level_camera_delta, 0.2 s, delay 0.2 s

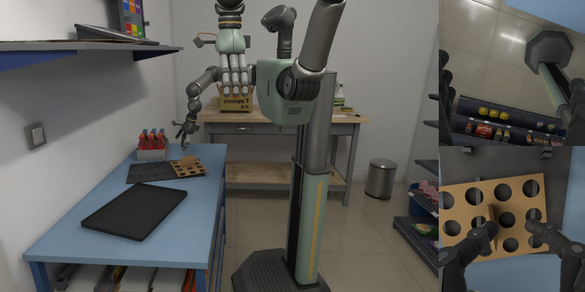R -205 498 1475, -31 95 -1, -31 -9 94, 28, tips 0 -24 145, 23 100 131, 0 22 147, -23 102 130. L 27 95 778, 0 100 0, -16 0 99, 126, tips 0 76 145, 23 -74 147, 0 -74 147, -23 -74 147. Base. Camera 636, 0 32 95, 100 1 0

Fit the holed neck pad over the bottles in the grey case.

R525514474500497499499t500500500i500503497m500500500r500501499 L501500500500500500500 B500500500
